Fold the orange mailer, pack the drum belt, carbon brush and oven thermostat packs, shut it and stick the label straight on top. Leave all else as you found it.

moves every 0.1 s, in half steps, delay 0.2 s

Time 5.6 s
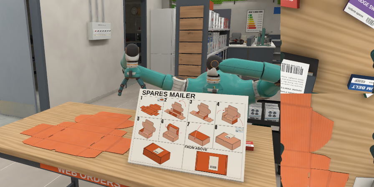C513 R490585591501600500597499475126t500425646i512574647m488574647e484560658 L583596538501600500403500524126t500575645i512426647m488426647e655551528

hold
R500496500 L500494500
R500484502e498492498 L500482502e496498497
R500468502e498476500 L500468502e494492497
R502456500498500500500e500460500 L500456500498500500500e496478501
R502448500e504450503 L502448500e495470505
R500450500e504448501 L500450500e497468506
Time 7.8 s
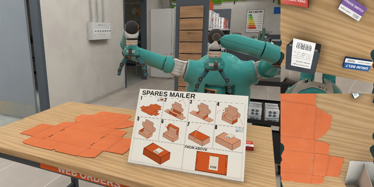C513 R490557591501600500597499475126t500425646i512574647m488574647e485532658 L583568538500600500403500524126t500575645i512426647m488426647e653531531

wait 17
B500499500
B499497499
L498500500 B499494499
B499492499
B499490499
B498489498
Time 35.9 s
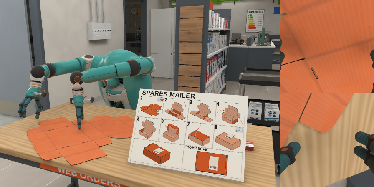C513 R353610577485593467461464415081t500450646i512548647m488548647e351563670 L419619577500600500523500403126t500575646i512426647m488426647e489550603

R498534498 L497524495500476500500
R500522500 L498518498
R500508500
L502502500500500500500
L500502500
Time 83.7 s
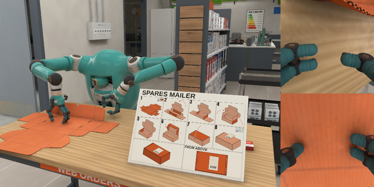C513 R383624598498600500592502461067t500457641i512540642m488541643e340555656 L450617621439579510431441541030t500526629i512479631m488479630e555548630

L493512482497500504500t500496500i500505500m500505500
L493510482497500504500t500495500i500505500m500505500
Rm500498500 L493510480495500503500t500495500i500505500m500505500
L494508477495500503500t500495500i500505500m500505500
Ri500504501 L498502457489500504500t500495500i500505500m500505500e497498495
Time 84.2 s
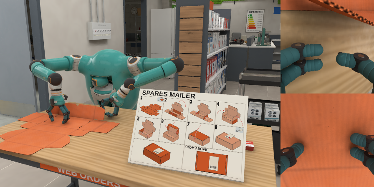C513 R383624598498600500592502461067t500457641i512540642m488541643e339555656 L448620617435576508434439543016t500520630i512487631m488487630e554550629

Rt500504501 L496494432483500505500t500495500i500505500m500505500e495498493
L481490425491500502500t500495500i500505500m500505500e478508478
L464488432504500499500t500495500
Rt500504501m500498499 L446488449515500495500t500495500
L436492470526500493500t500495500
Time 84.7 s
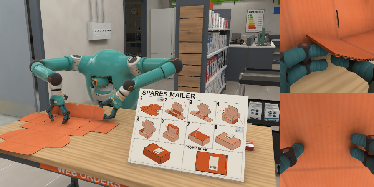C513 R383624598498600500592502461066t500458641i512541642m488541643e339555656 L445619603433574502436440548001t500512630i512494631m488494631e551552626

L433496489530500489500t500498500
Rt500505501m500501500 L437500500533500488500t500497498i500504498m500504498
Ri500504502 L445504512533500488500t500492494i500509495m500509495
L451508523531500485500t500487489i500513491m500513491
L458512539529500485500t500490493i500509494m500509494
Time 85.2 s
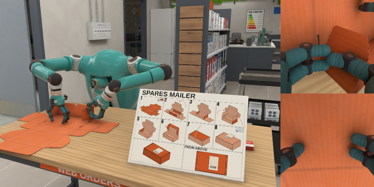C513 R383624598498600500592502461066t500458641i512541642m488540642e339555656 L429618598440576522431436532000t500506629i512497630m488497630e534559613

L463514548529500485500t500496498i500503498m500503498
L478510532518500491500t500500501i500501500m500500501
L492504511t500503502i500497502m500497502
Rt500504501 Lt500503501i500498501
hold
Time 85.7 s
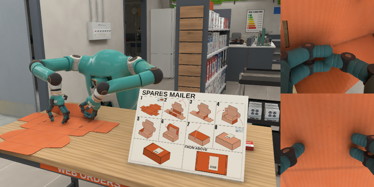C513 R383624598498600500592502461066t500458642i512541642m488540642e339555656 L420620608448576539424438518000t500505628i512498629m488498629e521563607

hold
L500468498e502476500
L502438498498500500500
L502446500486498497500
L499470506474498495500t500499501i500501500m500501500
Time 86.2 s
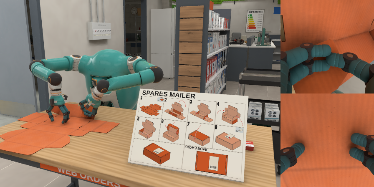C513 R383624598498600500592502461066t500458642i512541643m488540642e339555656 L421615609448576539424438519000t500507628i512497630m488497630e521561607

L499480506468498496500
Rt500504501 L499484508466498496500t500499500
L500484510466498496500
L498486510466500496500
L498488510467500494500
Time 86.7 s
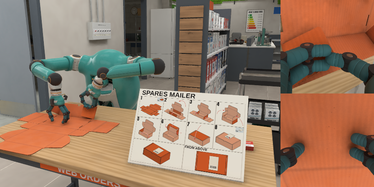C513 R383624598498600500592502461066t500458642i512541643m488540642e339555656 L421607610450585516421448533000t500506629i512497630m488497630e524550609

L500490512467498494500
L501490518469498494500
L503492527472500495500e480478498
L508504546484500497500e486486497
L511516563e487498495
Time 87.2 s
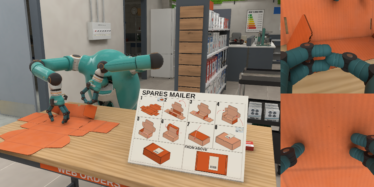C513 R383624598498600500592502461066t500458642i512541643m488540642e339555656 L421603614454588488419464546000t500506629i512497630m488497630e521542609

L507528548
L502536521
Rt500503501i500503501 L498550500
L493552484
L487530469
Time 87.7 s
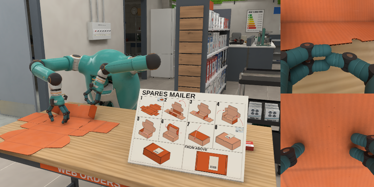C513 R383624598498600500592502461066t500458642i512541643m488540642e339555656 L423609626455588484419467548000t500506629i512497630m488497630e518543607

L482498454t500497499i500502498m500503498
L477492441t500491497i500507496m500508496e498486500
L480496443t500486493i500511493m500512493
L495484462t500485493i500511493m500512493
L510466479503500496500t500487493i500509494m500510494
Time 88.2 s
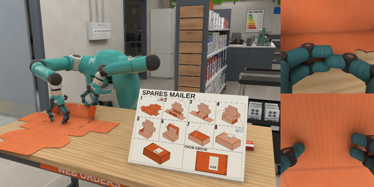C513 R383624598498600499592502461066t500458642i512541642m488540642e340555656 L419609619454587484419466548000t500506625i512499628m488498628e517544607

L517452477510500492500t500497498i500500498m500500498
L518454461517498485500t500514503i500487501m500487501
L516464448520498481500t500526502i500475502m500475502
L517472440522498480500t500523504i500472503m500472503
Rt500502501 L516478434517498483500t500519504i500480502m500480502
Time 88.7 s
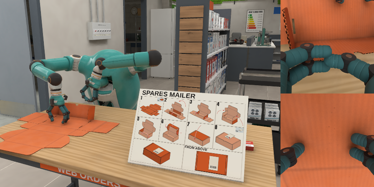C513 R383624598498600500592502461066t500458642i512541642m488540642e339555656 L423599610463592491415470544000t500508626i512494628m488494628e519538609

L516486424512500490500i500489501m500489501
L516498415505500495500m500495500e491504496
L515506411e494506497
L513510409e487512493
L511516408t500500499e481518490
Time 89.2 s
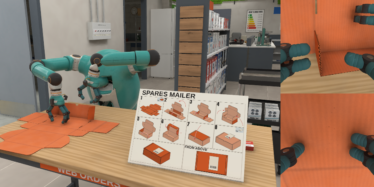C513 R383624598498600500592502461066t500458642i512541642m488540642e340555656 L428595591473596502412474540046t500532631i512470631m488470631e516538608

L504524411501500494500e460518486
L495536416502498488500e440518485
Ri500503502 L486552424503498482500
L482560434502500480500
L485566450501500486500
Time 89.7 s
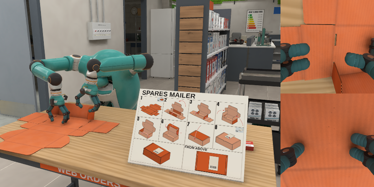C513 R383624598498600500592502461066t500458641i512541642m488540642e339555656 L430602568479598504410479539047t500532630i512469631m488469631e507542605

Rt500502501 L490566466499498494500
L497568475
L499564484
L500540490
hold
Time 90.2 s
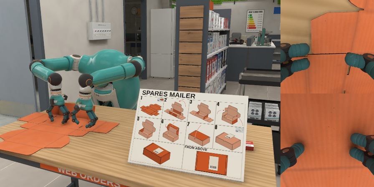C513 R383624597498600500592502461066t500458641i512541643m488540642e339555656 L427617558487599506409486538047t500532630i512469631m488469631e491552603

hold
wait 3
L499504496
L497504495
hold
L498504498
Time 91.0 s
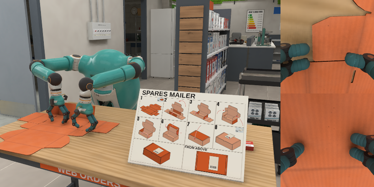C513 R383624597498600500592501461066t500458641i512541643m488540642e339555656 L428622557487599505409486538047t500532630i512469631m488469631e490554603

Ri500504501
hold
L499508494
L500518492
L500524492
L499522494
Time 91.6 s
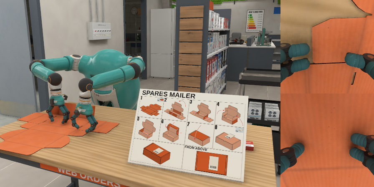C513 R383624598498600500592502461066t500458641i512541642m488540642e339555656 L427623557487599505409486538047t500532630i512469631m488469631e489555603

L498514498
L498508498
hold
Li500499500
hold
L492506500
L481506505
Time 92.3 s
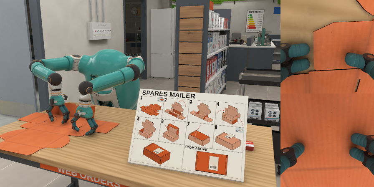C513 R383624598498600500592502461066t500458641i512541642m488540642e340555656 L428626556487599505409487538046t500532630i512470630m488469630e489557603

Rt500502502 L479506506m500500501
L489506502
L496506499
L494506499
L494506501m500502501
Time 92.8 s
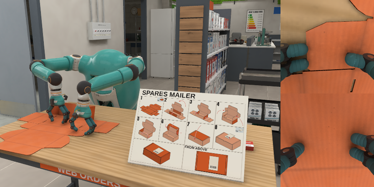C513 R383624598498600500592502461066t500458642i512541642m488540642e340555656 L425626557488599505409487538048t500532630i512468630m488467630e487557603

L492506500
hold
Li500502500m500503501
L491504502
Rt500501501 L491502502
L492498500i500503501m500504501
L492492500i500504500m500505500
L489486502
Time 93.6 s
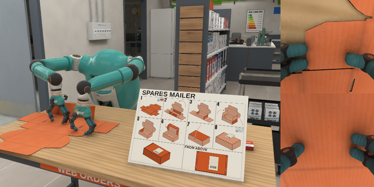C513 R383624597498600500592502461066t500458642i512541642m488540642e340555656 L425626557488599505408487538049t500532630i512467631m488467631e487557603

L487478502m500506499
L485474503i500505498m500506498
L483470505
Ri500505502 L478466508i500506498m500507498
L476464510i500506498m500507498
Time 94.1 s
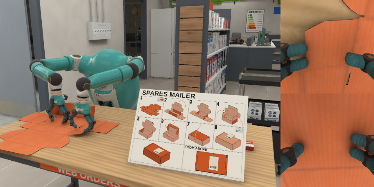C513 R383624597498600500592502461066t500457642i512540642m488540642e340555656 L425621557488599505408487538049t500532630i512467632m488467632e487554603

Rt500502500 L474468509m500507498
L474472509
L478482508
hold
hold
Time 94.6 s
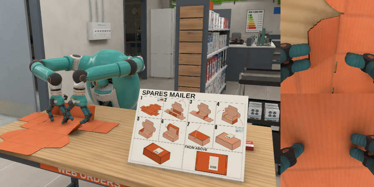C513 R383624597498600500592501461066t500458641i512541643m488540642e339555656 L420612559488599505409487538045t500532630i512471630m488471630e484550604

Li500499500m500501500
hold
Ri500505501 L512512492i500498501m500500501
Rt500502501 L534532482i500497501m500500501
Rt500502502 L543544477503500505500m500499501
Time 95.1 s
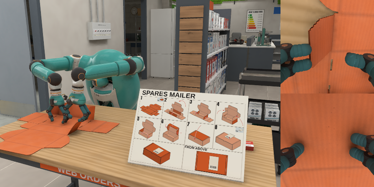C513 R383624598499600500592501461066t500458641i512541643m488540642e339555656 L419610560487599505409486538044t500533630i512472630m488472630e483549604

L534542480507500516500m500497500
L521538486510500524500
L512536490513500529500m500498500
L494528499511500527500
Rt500501502 L472516509507500516500
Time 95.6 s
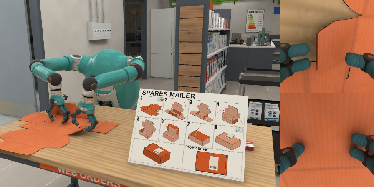C513 R383624598498600500592502461066t500458641i512541642m488540642e339555656 L427620556477597510411475538046t500533630i512469631m488470630e492556603

L458498517
L459482515
L461468513
L459458515
Rt500501501 L452460517
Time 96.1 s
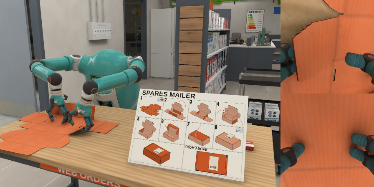C513 R383624598498600500592502461066t500458642i512541642m488540642e340555656 L419620559465593515415462536047t500533630i512469631m488469631e492560603

Ri500505502 L443474520
L439492523
L437510523
L443530520
L450546517
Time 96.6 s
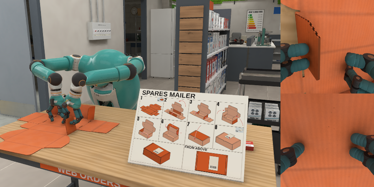C513 R383624598498600500592502461066t500458642i512541643m488540642e340555656 L405613565465593515415462536047t500533630i512468631m488468631e484556604

L466544510
L485524503m500501500
Li500501500
Ri500505501
hold
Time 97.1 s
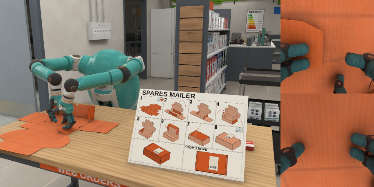C513 R383624598498600500592502461066t500458642i512541643m488540642e340555656 L396621569465593515415462536047t500533630i512469631m488469631e475560606

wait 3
R493488503 L518478493t500504506i500491511m500490512
R487448506 L534452492t500512514i500482516m500479518
R481422503t500500499i500501500 L538434501t500523514i500476513m500470515
R477426504t500499499i500497499 L534432516t500521509i500483506m500475506
R458438498i500496499 L528428524t500514503i500490501m500491500
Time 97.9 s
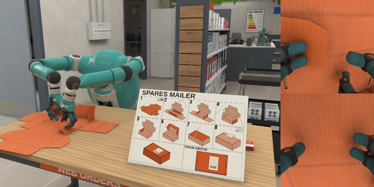C513 R381619598499600500592501461067t500459643i512545644m488540642e338552657 L399616568465593515415462536060t500537636i512460640m488459641e480557604

R436450492t500502497i500493495m500496495e480470521 L522432533498500498500m500501499e541452499
R424462494t500507492i500488488m500495493 L505460550490498488500m500505499
R417476497t500509489i500495493m500495493 L486492565482498478500i500499500
R414498494497500495500t500502495i500496493m500496493 L477508569476498475500
R415516488496500491500t500499499i500498497m500496495 L477510567474496475500
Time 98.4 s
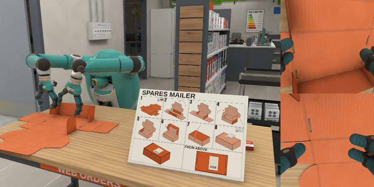C513 R368602597500600500592500461059t500461639i512536638m488537638e332544663 L406598576468594511413467537099t500558645i512443646m488441647e491545604

R421534485494500487500t500498501i500497497 L480514561475496473500
R432546483493500484500t500501499 L481522556476496475500
R450556487494500489500t500502496 L486536540485498483500
R468560488t500503497m500501500e495528503 L491548525493500493500
R484562489t500503501i500497499m500497499e503526496 L498554512
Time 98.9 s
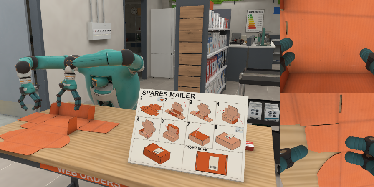C513 R346608594510599496591489461050t500464633i512531631m488531631e324550670 L400601593491599487408497538099t500558645i512442646m488443647e480536607

R492558490t500500501i500500499m500500499e505524495 L499556504500500500500
R495538495t500502499i500499499m500499499 L500556500
Rt500500498i500501500m500501500 L500556500
L500542500
L500528500
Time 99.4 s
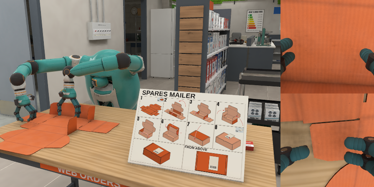C513 R341622592512599495591487461046t500467631i512530630m488530630e325557669 L399614596495598483408502538099t500558645i512442646m488443647e475542607

L500522500
L500524500e494506501
R500502500 L502532498
L504538499
L505540497m500503501
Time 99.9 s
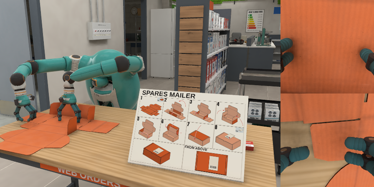C513 R341622592512599494591487461046t500467630i512530630m488531630e325556669 L399622597495598483408502538100t500558645i512442646m488440646e474545606

Lt500501501m500504502
Lm500505503
Lt500502501
Lm500506503
Lm500506503
R497502495 Lm500507503
R495502493 Lt500502501
Lm500507504
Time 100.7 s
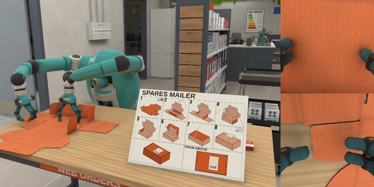C513 R342622593512599494591487461046t500467630i512530630m488531630e325557669 L399622597495598483408502538100t500558645i512442646m488440645e474545606

Lt500502501m500508504
hold
R499504496 Lm500508503
R499508496 Lt500503500
R498518500 Lm500509502
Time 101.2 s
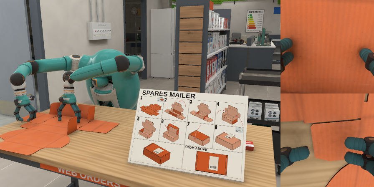C513 R341622592512599494591487461046t500467630i512530630m488531630e325557669 L399622597495598483408502538100t500558646i512442646m488441647e474545607

R500524502
R498522500 Lm500509502
R499516496 L502542498
R499510496
Lt500502499m500509502
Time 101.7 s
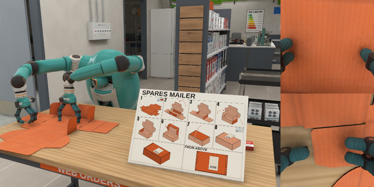C513 R341626593512599494591487461046t500467630i512530630m488531630e325559669 L399622596496598483408502538100t500559646i512442646m488441646e474545607

hold
Lm500510503
Lt500502500m500510503
hold
R498506498 Lm500511503
Lt500502501
